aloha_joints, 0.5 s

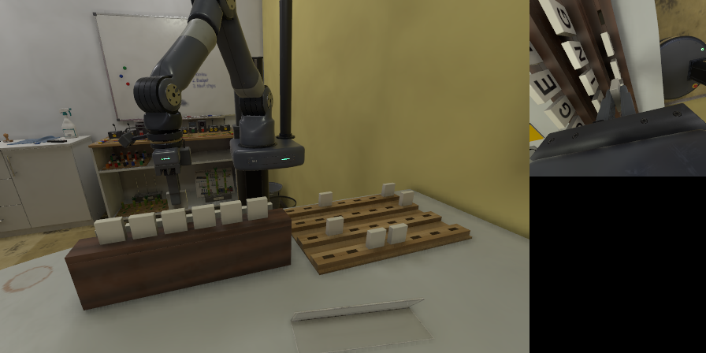R joints 32 50 79 0 52 -127, 487 -262 142, -1 1 -100, -100 -9 1, 12. Torso joints 534. Base. Camera 1018 -149 359, -93 17 -32, 19 98 -3
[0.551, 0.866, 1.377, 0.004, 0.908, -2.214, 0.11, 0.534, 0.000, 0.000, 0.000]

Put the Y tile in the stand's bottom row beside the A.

[0.715, 1.033, 1.036, 0.000, 1.079, -2.375, 0.00, 0.534, 0.000, 0.000, 0.000]
